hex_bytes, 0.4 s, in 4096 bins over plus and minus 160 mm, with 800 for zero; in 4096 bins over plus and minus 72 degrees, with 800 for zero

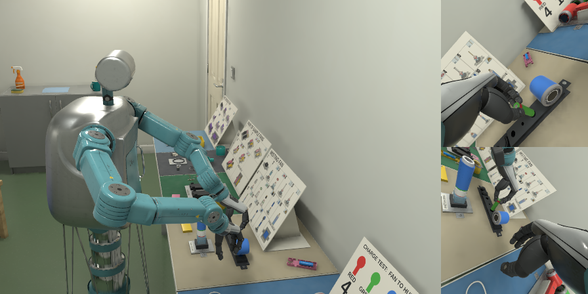R 38 787 1193, 0 100 0, 71 0 70, 44, tips 15 17 124, 23 76 125, 6 76 125. L 76 828 1418, 0 100 0, -100 0 -8, 11, tips 15 -33 124, 24 -57 126, 7 -60 126. Base. Camera 920, 1 34 94, 100 -2 0

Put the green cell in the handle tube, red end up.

8008008008008008008938008008008008008008008008007E58D73C68018018F5FFF800800800800800800800800800800800800
